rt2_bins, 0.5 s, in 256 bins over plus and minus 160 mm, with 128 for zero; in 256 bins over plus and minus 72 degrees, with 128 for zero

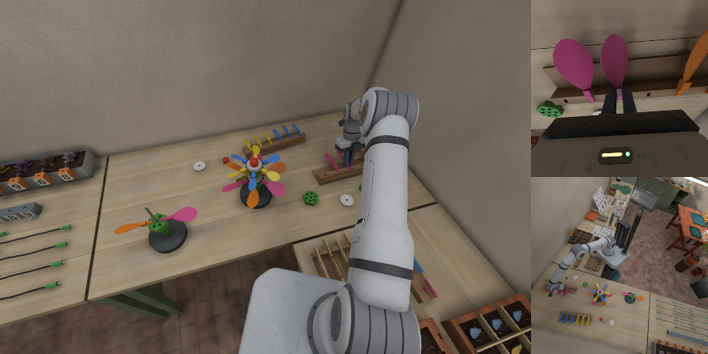R 684 -50 51, -26 -14 -96, 48 -88 0, 10. Base. Head 11 53. Camera -4 165 801, 59 12 -80, 20 -98 0

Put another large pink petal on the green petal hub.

0 127 129 163 128 128 129 240 128 128 128 128 128
